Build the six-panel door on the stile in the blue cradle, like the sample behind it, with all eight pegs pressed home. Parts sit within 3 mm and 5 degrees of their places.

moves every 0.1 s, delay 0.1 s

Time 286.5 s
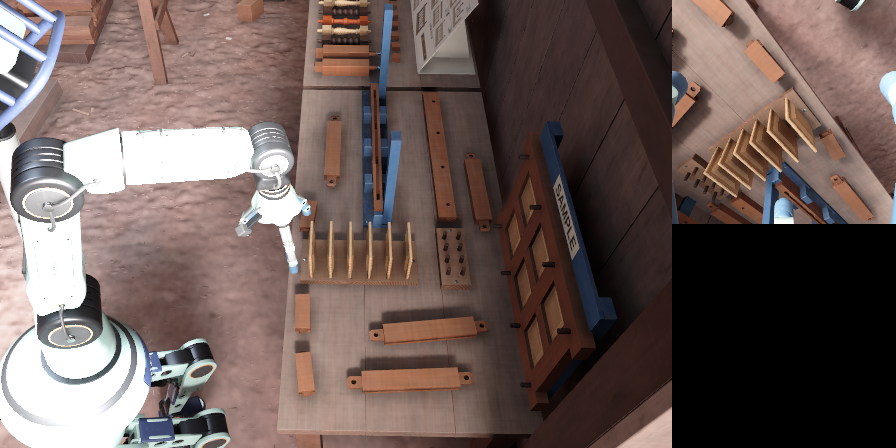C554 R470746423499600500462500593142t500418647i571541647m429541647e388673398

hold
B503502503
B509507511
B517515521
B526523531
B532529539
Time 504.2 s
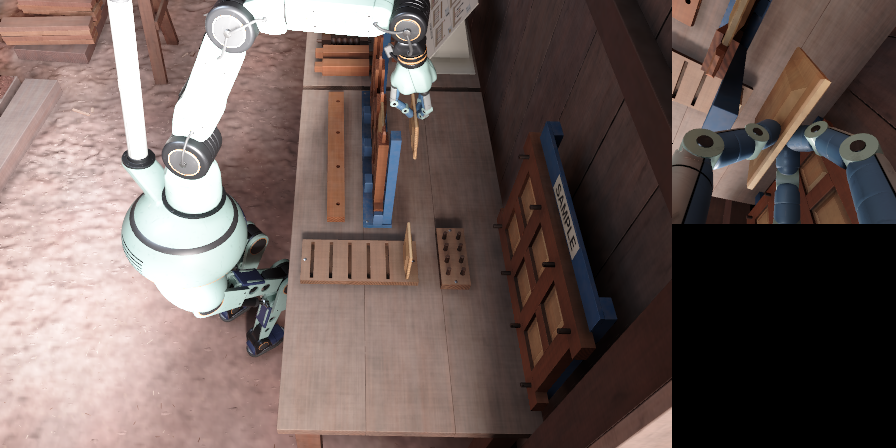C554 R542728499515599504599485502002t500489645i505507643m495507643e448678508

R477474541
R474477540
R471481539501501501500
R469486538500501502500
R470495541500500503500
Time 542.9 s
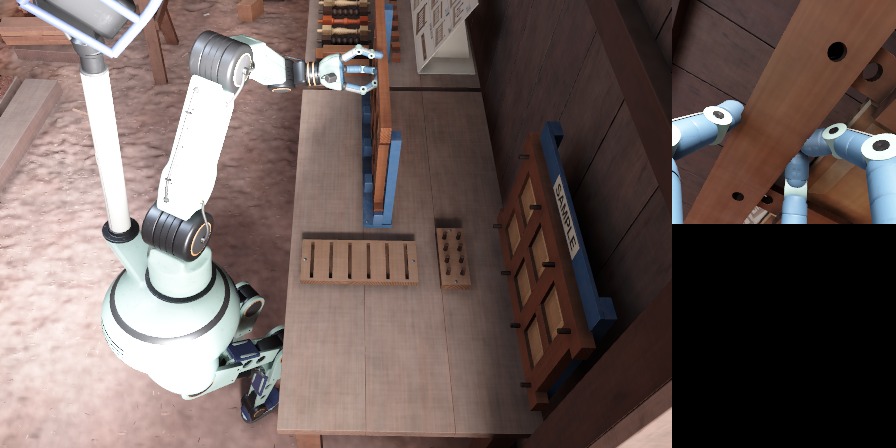C554 R524744550599490499510599498036t500460646i509517640m491517639e441690490

R500500498
R497500499
R498501500
R501501501
hold
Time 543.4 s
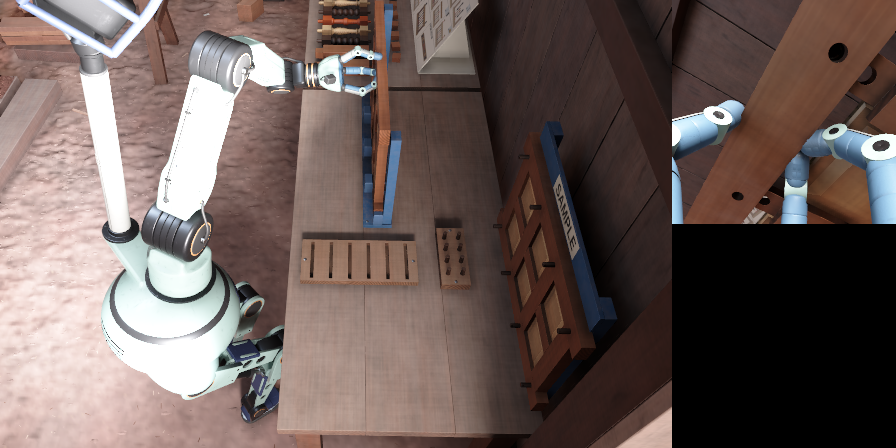C554 R524744550599490500510599498036t500460646i509517639m491517639e441690490

hold
R500499500
hold
R500500500
R500501502
R500502502
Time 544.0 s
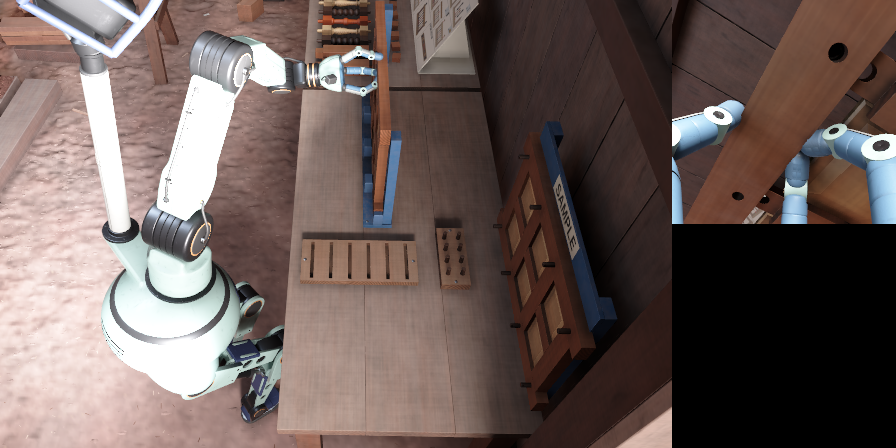C554 R525744550599490500510599498036t500460646i509517639m491517639e441691491

R499501499
R499500496
R500500499
R500501503
R500501501
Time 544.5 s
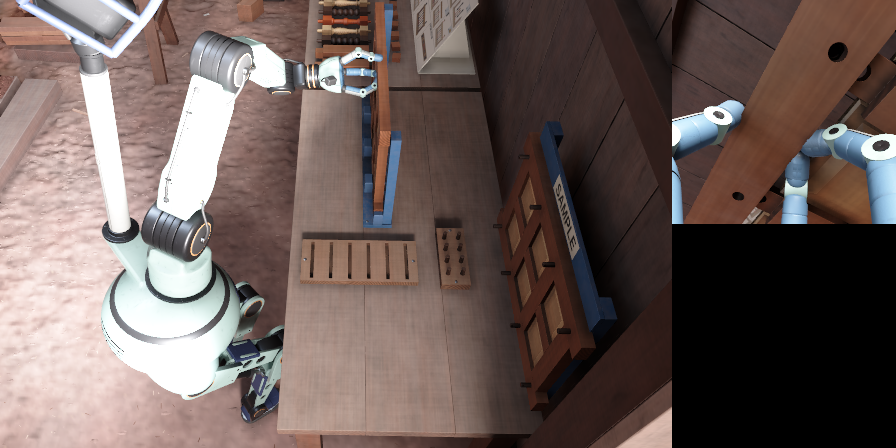C554 R525745550599490500510599498036t500460646i508517639m491517639e441691491

R500500497
R500500499
R500500502
R500501500
R500500497
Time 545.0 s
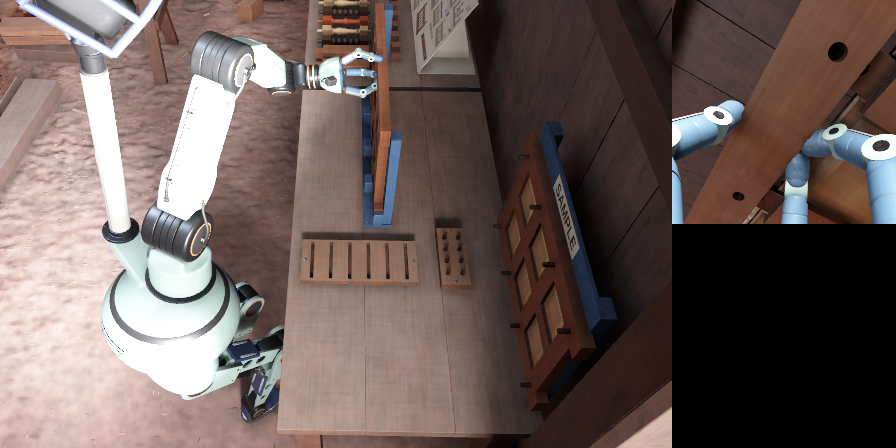C554 R525746550599490500510599498036t500460646i508517639m492517639e441691491

R500500498
R500500500
R500500501
hold
hold
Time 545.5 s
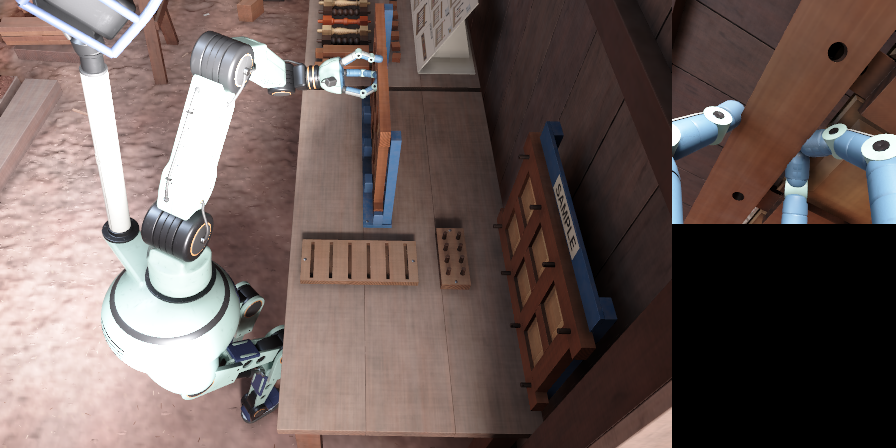C554 R525746550599490499510599498036t500460646i508517639m492517639e442691491

hold
R499499500500500502500t500532488i488486491m511486492
R497499500501500504500t500523493i497492498m502492498
R496497500501500507500t500508499i513501505m487501505
R495496501500500510500t500501500i523506507m477506507
R495495500500500511500t500500501i525506507m475506507
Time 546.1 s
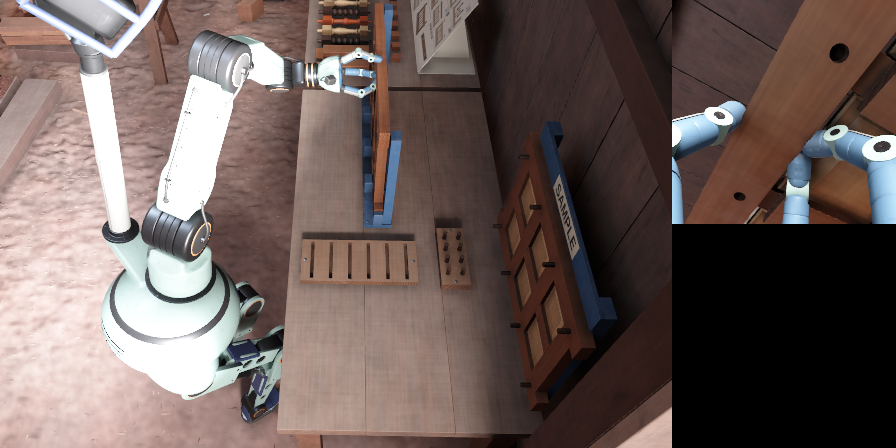C554 R524746550600496499504600499039t500461646i509519640m490519640e440689489

R495496500501500510500i524504504m477504504
R496497499501500508500t500499500i517501501m483501501
R497497499500500506500i512497500m488497500
R499498500i508494500m492494500
R500499503500500501500i505491500m495491500
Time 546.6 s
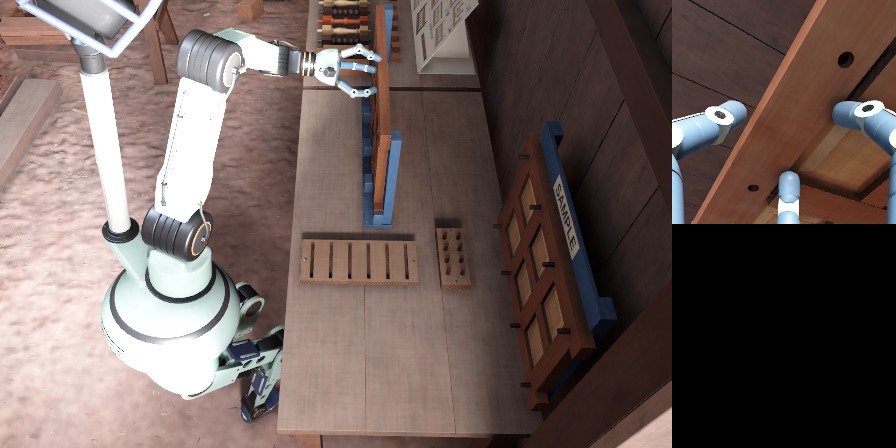C554 R521745550599513499487599499073t500461647i539527647m461527647e437685484

R502500502i502490500m498490500
R503500499i499491500m501491500
R503501498i497493500m503493500
R503503499i495494500m505494500
R503509499i495494499m506494499
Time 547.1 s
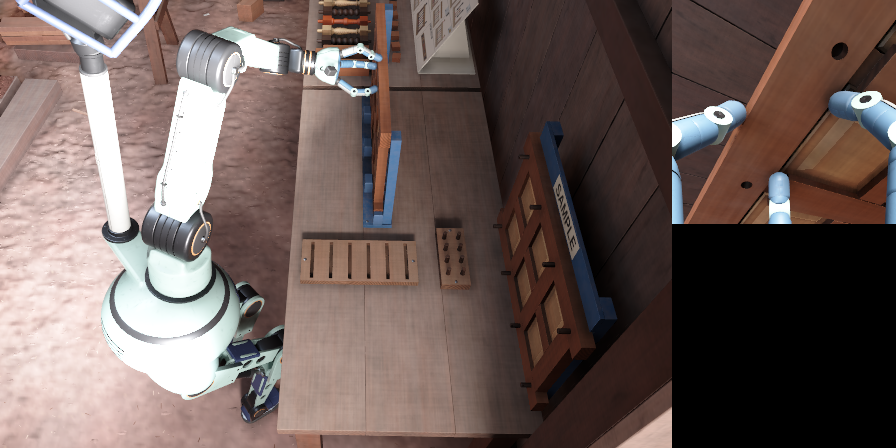C554 R522745550599514499486599499073t500460647i542519647m457519647e437685484

R503513499t500510498i486496497m514496497
R503511499t500522494i472489492m528490492
Rt500530489i465484485m535485486
R502502499t500523492i476486490m523486491
Rt500516496i493490497m506491497
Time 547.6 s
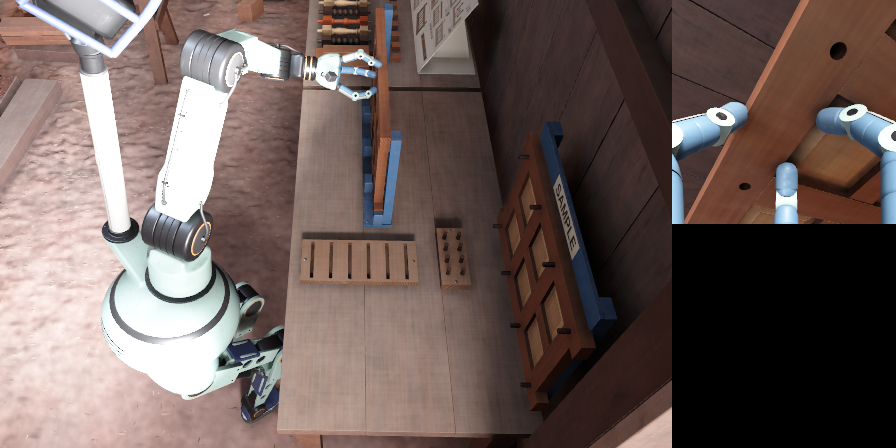C554 R522749550599514499486599499050t500463646i524519644m476519644e438686486

Rt500511498i504494501m495494501
Rt500508499i509496502m491497502
R500501500t500506499i510499502m490499502
R499500500t500504499i510499502m490499502
R498499500t500500499i509501502m491501502
